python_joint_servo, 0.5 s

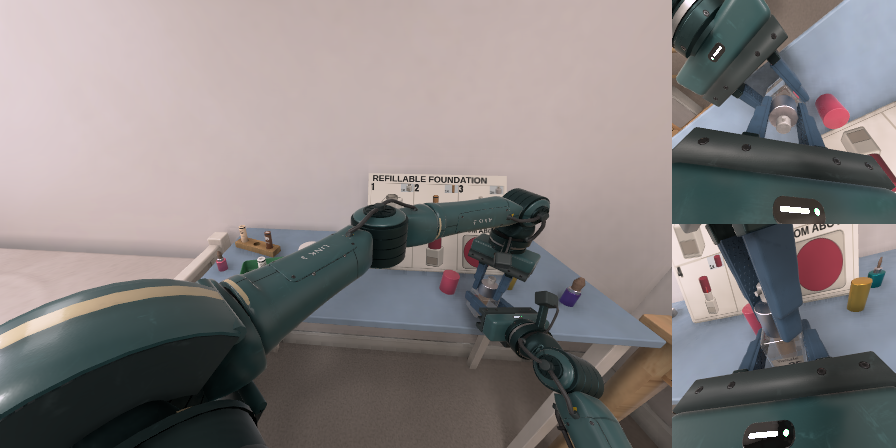R joints 35 -2 -33 74 -137 29 -24, 634 94 798, 69 70 -21, 71 -70 -1, 44. L joints 90 4 -86 37 -94 92 -156, 626 88 834, 1 1 -100, 14 99 1, 34. Torso joints 255. Base. Head 44 27. Camera 94 64 1212, 63 62 -46, 70 -71 0
right.servo_j([0.612, -0.034, -0.576, 1.286, -2.399, 0.507, -0.424])
right.gripper.move(0.044)
left.servo_j([1.572, 0.071, -1.506, 0.642, -1.635, 1.605, -2.717])
left.gripper.move(0.034)
torso.move(0.255)
base.move(0.000, 0.000, 0.000)
head.move(0.776, 0.480)

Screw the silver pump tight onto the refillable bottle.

right.servo_j([0.622, -0.023, -0.590, 1.280, -2.363, 0.504, -0.449])
right.gripper.move(0.021)
left.servo_j([1.571, 0.068, -1.506, 0.636, -1.634, 1.604, -2.743])
left.gripper.move(0.049)
